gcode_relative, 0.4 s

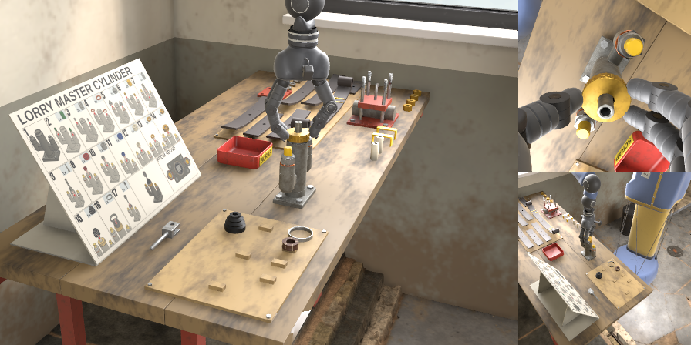R 722 -167 156, 0 -1 -100, 100 7 0, 41, tips 0 -33 177, 15 31 178, -15 31 178. Base. Camera 775 1106 629, 2 -91 -41, -100 -3 2

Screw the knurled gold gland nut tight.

G91 G1 X0.3 Y-1.3 Z-0.3 A0.0 B0.3 C20.4 S49.2
M100 (thumb) 0.0 -8.7 1.2
M100 (index) 0.0 8.2 1.1
M100 (middle) 0.0 7.6 0.9
